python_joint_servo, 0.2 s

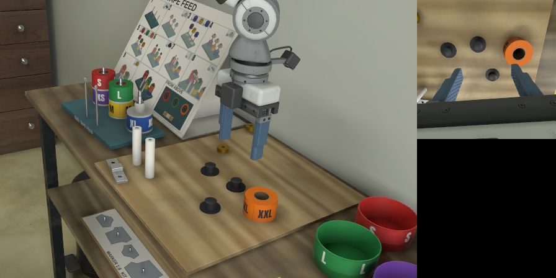R joints 41 47 87 0 47 -46, 518 -402 939, -1 0 -100, 8 -100 -1, 76. Torso joints 571. Camera 41 -984 1319, 51 73 -45, 84 -54 7
arm.servo_j([0.719, 0.813, 1.512, -0.006, 0.829, -0.795])
arm.gripper.move(0.076)
torso.move(0.571)

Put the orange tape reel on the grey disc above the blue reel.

arm.servo_j([0.762, 0.913, 1.379, -0.010, 0.856, -0.834])
